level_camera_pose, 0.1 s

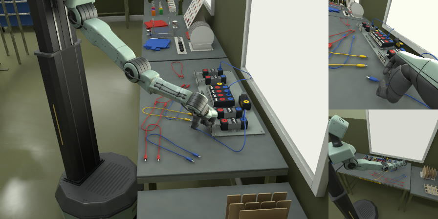R 135 872 1316, -22 95 24, 73 0 69, 10, tips 22 36 129, 24 77 131, 8 53 90, -13 48 80. Base. Camera 906, -2 51 86, 100 4 0
R534718579478595524573500569010t500500500i500500500m500500500r500500500 B500500500

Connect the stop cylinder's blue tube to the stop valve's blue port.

R530723583478595524573500568010i500499500m499500500r500499499
